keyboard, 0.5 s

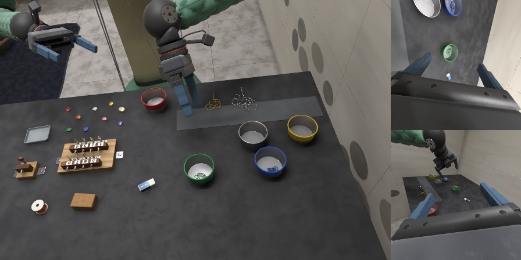R -375 484 669, 82 7 -57, -49 -41 -77, 110. L -67 546 503, 24 78 -58, -10 -58 -81, 110. Camera 1512, -9 78 61, 99 11 0

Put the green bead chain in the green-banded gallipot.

esc
